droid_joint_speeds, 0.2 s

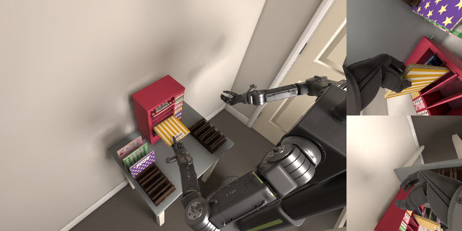R joints 27 57 -65 112 -12 -32 -112, 525 -179 232, 89 42 14, 15 0 -99, 29, tips 13 18 105, 20 61 106, 5 60 105, -8 33 55, -18 32 50. L joints 19 59 -62 97 -36 -9 -82, 516 241 164, 90 -43 13, -6 15 99, 6, tips 12 -27 105, 24 -44 105, 3 -47 105, -8 -33 50, -17 -32 46. Torso joints 853. Base. Camera 147 619 1076, 43 -42 -80, -67 -75 4

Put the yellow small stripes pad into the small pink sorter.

[0.00, 0.00, 0.00, 0.00, 0.00, 0.00, 0.00, 0.64, 0.000, 0.000, 0.000, 0.000, 0.000, 0.000, 0.000, 0.000, 0.000, 0.000, 0.000, 0.000, 0.000, 0.000, 0.000, 0.57, -0.16, -0.48, -0.28, 0.34, -0.10, -0.08, 1.00, 0.000, 0.000, 0.000, 0.000, 0.000, 0.000, 0.000, 0.000, 0.000, 0.000, 0.000, 0.000, 0.000, 0.000, 0.000, 0.000, 0.000, 0.000, 0.00]
